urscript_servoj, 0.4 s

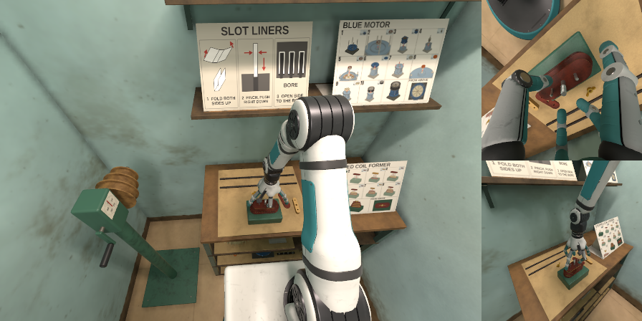R joints -2 39 117 -1 24 4, 515 15 970, 0 -1 -100, 100 -2 0, 57, tips 0 -37 146, 91 -29 145, 20 30 146, -21 29 147, -90 -30 145. Torso joints 860. Base. Camera 22 182 1805, 67 -5 -74, -7 -100 0
servoj([-0.0338, 0.6839, 2.0399, -0.0160, 0.4133, 0.0660])
rq_move(163)
set_thumb([0.000, -0.037, 0.146])
set_index([0.091, -0.029, 0.145])
set_middle([0.020, 0.030, 0.146])
set_ring([-0.021, 0.029, 0.147])
set_little([-0.090, -0.030, 0.145])
set_torso([0.860])
set_base([0.000, 0.000, 0.0000])

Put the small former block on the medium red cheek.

servoj([0.1230, 0.6988, 1.9976, -0.0176, 0.4437, 0.3723])
rq_move(161)
set_thumb([0.000, -0.038, 0.146])
set_index([0.112, -0.037, 0.131])
set_middle([0.022, 0.030, 0.146])
set_little([-0.111, -0.036, 0.131])
set_base([0.000, 0.000, -0.0001])
